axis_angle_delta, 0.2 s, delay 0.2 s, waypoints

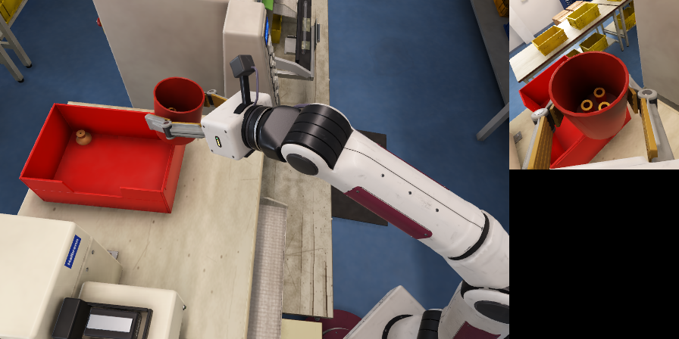R 653 239 700, 87 26 -43, 21 -96 -16, 77. Camera 276 408 1194, 35 -35 -87, -64 -77 5

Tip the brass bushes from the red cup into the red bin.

position: 6.0 10.5 0.6; rotation: 0.93 -0.24 0.29 14.5; gripper: 6.7
